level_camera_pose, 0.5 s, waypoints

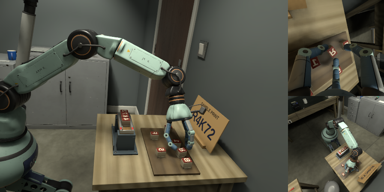R 191 401 612, 22 84 -49, -61 -27 -74, 47, tips 0 -31 147, 27 16 147, -27 16 147. Base. Camera 458, 4 35 94, 99 -12 0
R548600403522584451439473426047t500500500i500500500m500500500 B500500500

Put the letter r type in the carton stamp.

R548603401523584451439473426047
